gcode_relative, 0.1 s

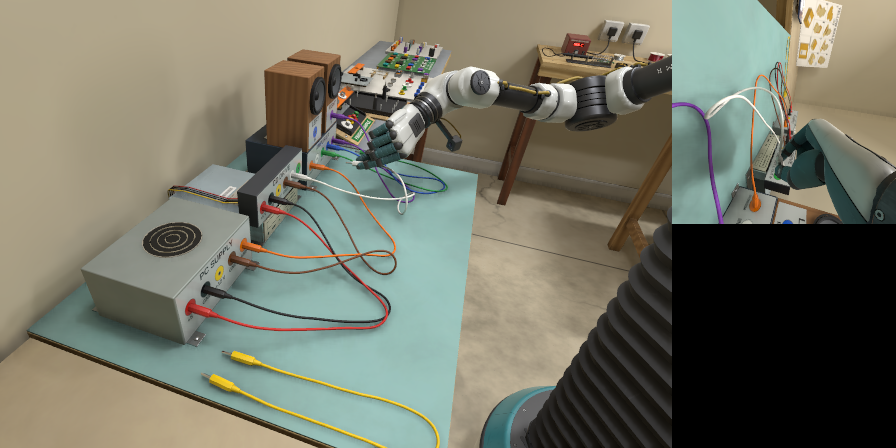R 570 -415 92, 80 -21 -56, 30 95 7, 0, tips 12 38 125, 16 59 126, 7 45 63, -10 43 57, -22 42 51. Base. Camera 806 275 464, -21 -78 -59, -97 22 6

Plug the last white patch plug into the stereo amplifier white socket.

G91 G1 X5.4 Y-14.1 Z-2.4 A-0.1 B-0.2 C-3.8 S0.0
M100 (thumb) -0.2 2.2 -1.0
M100 (index) -0.2 -2.0 -0.9
